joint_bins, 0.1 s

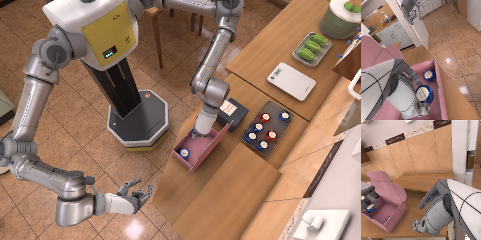R joints 28 65 -12 100 102 -60 27, 647 -338 169, -13 73 -67, 98 18 0, 16, tips 15 28 134, 17 73 135, 7 47 80, -11 43 71. L joints 85 41 -84 99 90 -45 10, 642 -29 97, -11 3 -99, -39 92 7, 26, tips 14 -22 134, 17 -79 135, 7 -48 68, -11 -47 60. Torso joints 738. Base. Camera 806 -311 896, -29 31 -90, 74 67 -1

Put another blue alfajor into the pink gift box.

128 128 128 128 128 128 128 41 128 128 128 128 128 128 128 128 128 128 128 128 126 127 126 127 126 131 128 26 128 128 128 128 128 128 128 128 128 128 128 128 128 128 128 128
